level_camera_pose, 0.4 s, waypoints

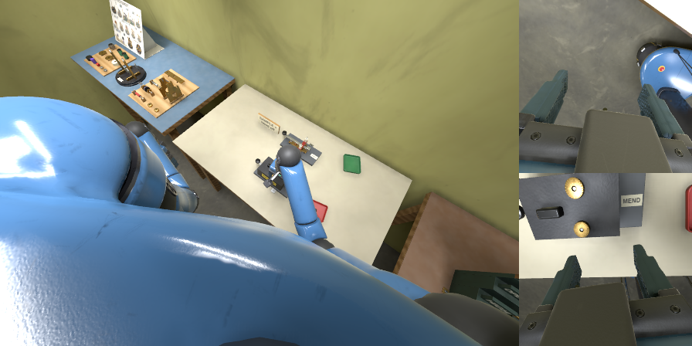R 86 700 305, -3 100 8, 83 7 -55, 70. L -451 733 412, 0 100 0, 93 0 -37, 94. Base. Camera 855, 0 90 43, 100 0 0
R522675326497600508583507445070 L387683353500600500593500463094 B500500500

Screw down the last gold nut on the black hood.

R525674315496599511584509446094
